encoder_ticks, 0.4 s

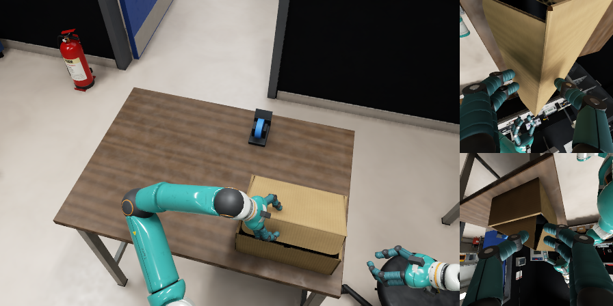R joints 148 121 -65 119 -34 81 69, 368 -251 221, 27 69 -67, -93 38 0, 23, tips 0 -21 146, 12 20 147, -12 19 146. L joints 145 71 -51 118 -67 85 84, 416 37 218, 34 -50 -80, 92 -1 40, 60, tips 0 38 146, 12 -42 147, -12 -36 147. Torso joints 250. Base. Camera -82 41 1184, 58 15 -80, 27 -96 1
3730,3426,1307,3398,1662,2975,2830,23,0,-21,146,12,20,147,-12,19,146,3703,2861,1471,3392,1282,3010,3003,60,0,38,146,12,-42,147,-12,-36,147,250,0,0,2048

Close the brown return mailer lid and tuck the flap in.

3730,3425,1307,3397,1662,2975,2830,23,0,-21,146,12,19,147,-12,19,146,3693,2862,1468,3392,1272,3004,2996,58,0,38,145,12,-37,147,-12,-37,147,250,0,0,2048
